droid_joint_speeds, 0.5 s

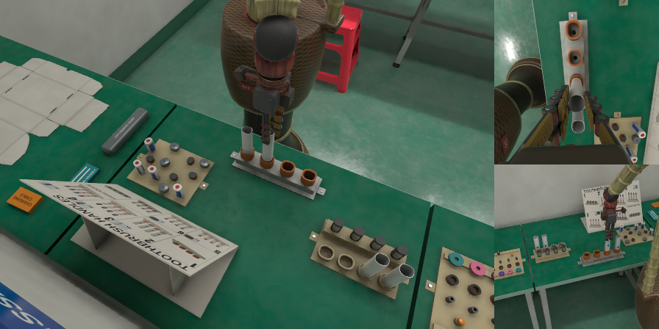R joints -27 4 40 103 0 32 -65, 442 216 177, 0 0 -100, 100 4 0, 24. Torso joints 298. Base. Camera 895 424 787, -47 -29 -84, -50 86 -2

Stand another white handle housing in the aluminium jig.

[0.00, 0.04, 0.02, -0.01, 0.00, -0.05, 0.00, 0.91, 0.000, 0.000, 0.000, 0.000]
